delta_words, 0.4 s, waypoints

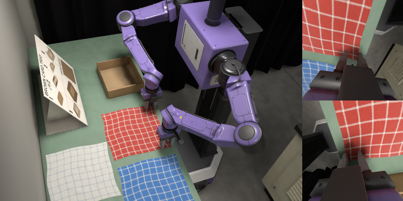R 71 1171 982, 0 100 0, -95 0 -32, 32. L 147 1171 759, 0 100 0, 95 0 33, 33. Base. Camera 1185, 5 75 66, 100 -7 0

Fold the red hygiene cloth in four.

R down 2 tipaway 0 close 4 L down 2 close 6
